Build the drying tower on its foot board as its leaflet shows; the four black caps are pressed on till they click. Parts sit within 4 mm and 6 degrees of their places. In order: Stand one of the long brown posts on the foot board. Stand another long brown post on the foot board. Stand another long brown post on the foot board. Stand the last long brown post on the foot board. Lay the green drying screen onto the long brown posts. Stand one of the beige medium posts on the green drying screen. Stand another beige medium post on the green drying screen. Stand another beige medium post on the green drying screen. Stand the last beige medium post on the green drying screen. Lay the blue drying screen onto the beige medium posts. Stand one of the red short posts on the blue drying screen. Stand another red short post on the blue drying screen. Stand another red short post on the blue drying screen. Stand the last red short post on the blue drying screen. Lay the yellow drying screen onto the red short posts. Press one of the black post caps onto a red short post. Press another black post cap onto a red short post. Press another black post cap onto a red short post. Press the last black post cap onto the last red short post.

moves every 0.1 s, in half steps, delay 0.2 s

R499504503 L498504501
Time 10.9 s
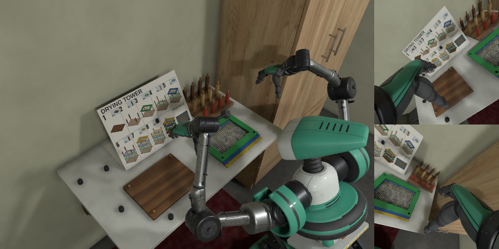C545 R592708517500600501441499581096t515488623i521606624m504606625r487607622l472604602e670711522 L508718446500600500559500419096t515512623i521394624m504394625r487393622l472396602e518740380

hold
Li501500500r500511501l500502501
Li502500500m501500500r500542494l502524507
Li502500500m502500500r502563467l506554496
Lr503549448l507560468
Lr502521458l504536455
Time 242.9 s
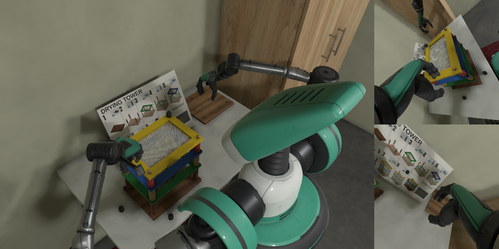C545 R528718515503600497429505570046t515516625i524577625m506577625r490541566l478539560e628674481 L462701407487598512451504413036t515479624i524428625m506428625r490460566l479461559e455678302

L525510439503536508500
L525514439503536508500
L527522441503536506500
L532546450503534506500e536484463
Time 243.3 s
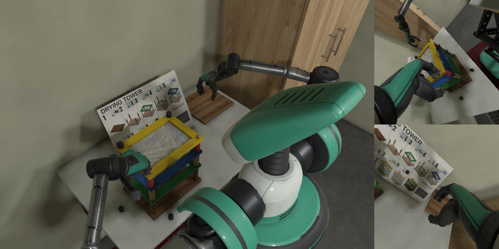C545 R528718515503600497429505570046t515516625i524577625m506577625r490541566l478539560e628674481 L467703396485597518432503426036t515479624i524428625m506428625r490460566l479461559e463673290

L535570464503530506500e527494473
L532590489502518504500
L527602509499508501500
L527610521
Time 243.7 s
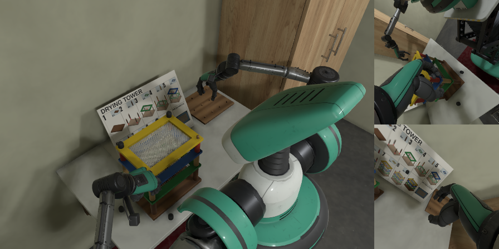C545 R528718515503600497429505570046t515516625i524577625m506577625r490541566l478539560e628674481 L475713386484596525416500446036t515479624i524428625m506428625r490460566l479461559e471669282

L525608523
L524606524
L524606524
L530604527503500500500
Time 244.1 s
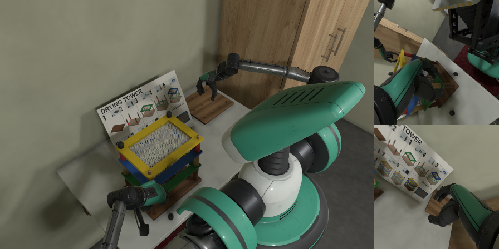C545 R528718515504600497429505570046t515516625i524577625m506577625r490541566l478539560e628674481 L479736391485596524415500448036t515479624i524428625m506428625r490460566l479461559e466672286

L533600532
L539590538
L540580542
L537562536
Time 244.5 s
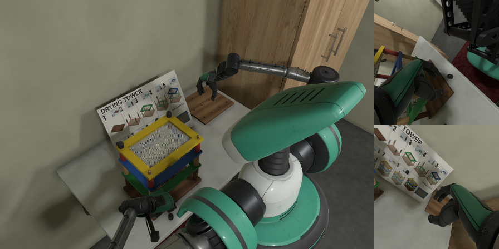C545 R528718515504600497429505570046t515516625i524577625m506577625r490541566l478539560e628674481 L486757397485596525415500448036t515479624i524428625m506428625r490460566l479461559e460683295

L528546528
L516524515
hold
L500502500
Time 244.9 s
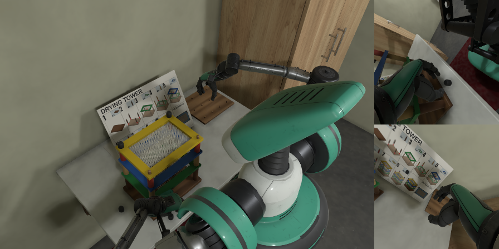C545 R528718515504600497429505570046t515516625i524577625m506577625r490541566l478539560e628674481 L492768404485596525415500448036t515479624i524428625m506428625r490460566l479461559e457695305

hold
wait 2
L497524500
L493544502
L496552502
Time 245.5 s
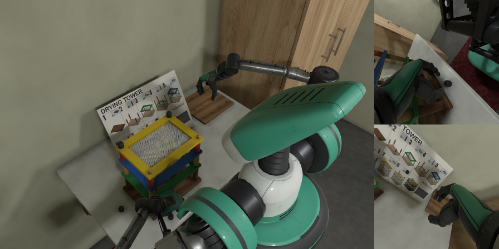C545 R528718515504600497429505570046t515516625i524577625m506577625r490541566l478539560e628674481 L492769405485596525415500448036t515479624i524428625m506428625r490460566l479461559e457696306

L497544500
L500528500
hold
hold
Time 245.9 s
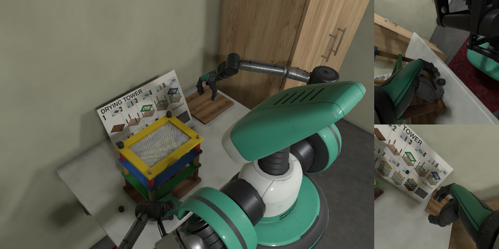C545 R528718515504600497429505570046t515516625i524577625m506577625r490541566l478539560e628674481 L492778405485596525415500448036t515479624i524428625m506428625r490460566l479461559e457700307

hold
Lt500495500i500505500m500505500
Lt500490500i500510500m500511500
Lt500489500i500511500m500511500
Lt500499500i500501500m500501500
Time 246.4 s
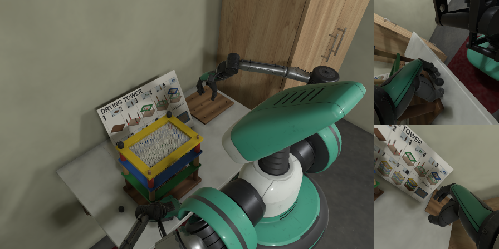C545 R528718515503600497429505570046t515516625i524577625m506577625r490541566l478539560e628674481 L492779405485596525415500447034t515478624i524429625m506429625r490460566l479461559e457700308

Lt500495499i500502499m500502499r500500499l500500499
Lt501489497i499505498m500505498r500500497l500500498
Lt501485496i499508498m500508497l501500497
Lr500500497
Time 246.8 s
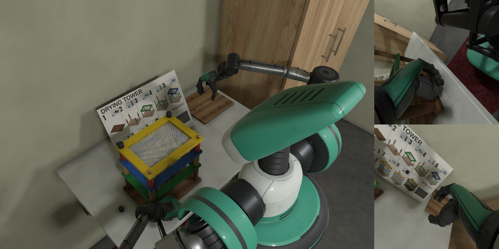C545 R528718515504600497429505570046t515516625i524577625m506577625r490541566l478539560e628674481 L492779405485596525415500447019t515470624i524436625m506437625r490460566l479461559e457700308

L500490500i499507498r500500497l501499497
L500472500r500500497
L500446500m499507498r500500497l500500498
L500424500r500499497l500500498
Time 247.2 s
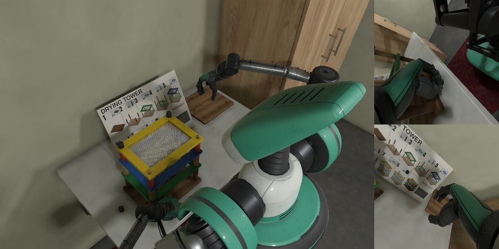C545 R528718515504600497429505570046t515516625i524577625m506577625r490541566l478539560e628674481 L492778405485596525415500447014t515467624i524438625m506439625r490460562l479461556e457700308

L500408500
L500398500
L500394500t501487496r500499498l500499499
L500392500e495456490
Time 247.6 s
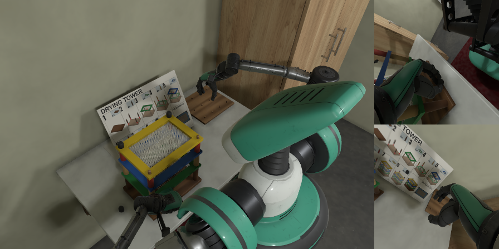C545 R528718515504600497429505570046t515516625i524577625m506577625r490541566l478539560e628674481 L491763405485595525415500447014t515467624i524438625m506439625r490459558l479460553e457694304

L500392503e494460495
L500394503r499499499l500499499e496466499
L505396507499496499500
L511396515500490500500
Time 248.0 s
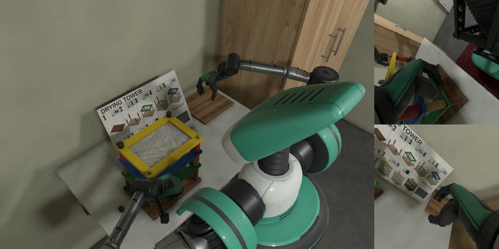C545 R528718515504600497429505570046t515516625i524577625m506577625r490541566l478539560e628674481 L491740405484595525415500448013t515467624i524438625m506439625r490458557l478459552e456685302

L520406532500482500500
L529420548500474500500
L537436560500466500500
L541450565500462500500
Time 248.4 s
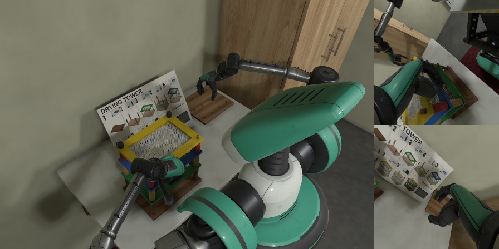C545 R528718515503600497429505570046t515516625i524577625m506577625r490541566l478539560e628674481 L494718408483595524419500442013t515467624i524438625m506439625r490458556l478459551e453682306

L541460565501462499500e483482617
L541466562501464499500e495476619
L541470562501464499500e503474619
L541474562500464500500
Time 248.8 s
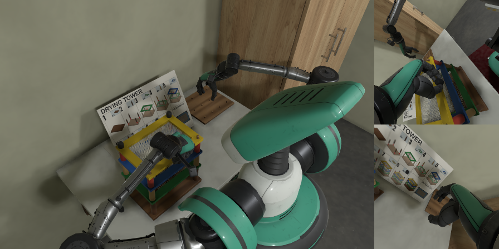C545 R528718515504600497429505570046t515516625i524577625m506577625r490541566l478539560e628674481 L501706421477596518436500423013t515467624i524438625m506439625r490458556l478459551e447681328

L540474563501462501500
L540474563501462501500
L540478563503464500500
L538484559503466500500
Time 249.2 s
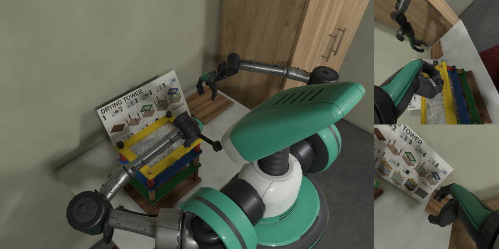C545 R528718515504600497429505570046t515516625i524577625m506577625r490541566l478539560e628674481 L508700432474596512455499411013t515467624i524438625m506439625r490458556l478459551e448676353

L531498547503472500500
L520520532500482500500
L509528517500490500500
hold
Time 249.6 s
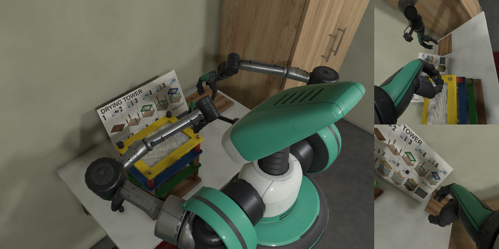C545 R528718515504600497429505570046t515516625i524577625m506577625r490541566l478539560e628674481 L516696446471596506481500402013t515467624i524438625m506439625r490458556l478459551e455670372

L500506500
hold
hold
L501514499
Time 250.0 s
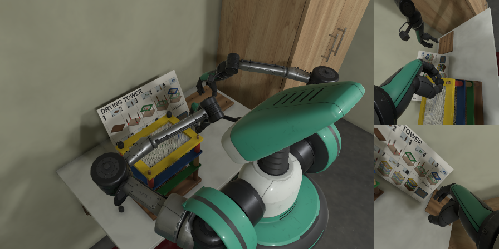C545 R528718515504600497429505570046t515516625i524577625m506577625r490541566l478539560e628674481 L517699448471596504486500401013t515467624i524438625m506439625r490458556l478459551e457671375

L501524499
L501528499
L501526499
L501524499e497502497
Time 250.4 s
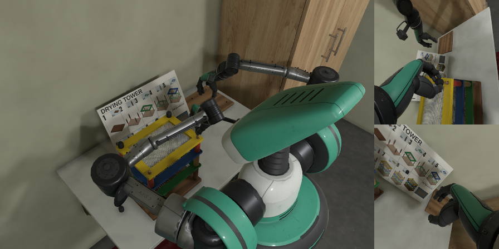C545 R528718515503600497429505570046t515516625i524577625m506577625r490541566l478539560e628674481 L517702448471596504485500401013t515467624i524438625m506439625r490458556l478459551e457672375

L500522500e500496497
L500520500e497504497
L500518500t500488496e499504499
L500516500
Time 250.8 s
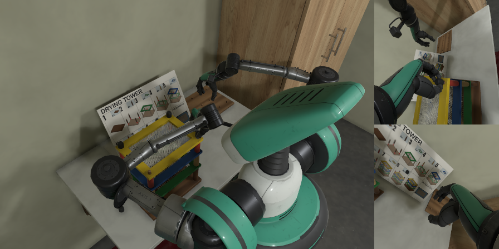C545 R528718515504600497429505570046t515516625i524577625m506577625r490541566l478539560e628674481 L517706448471596504485500401013t515467624i524438625m506439625r490458556l478459551e457673374

L500504500
hold
hold
Lt501484495i499508498m500508496
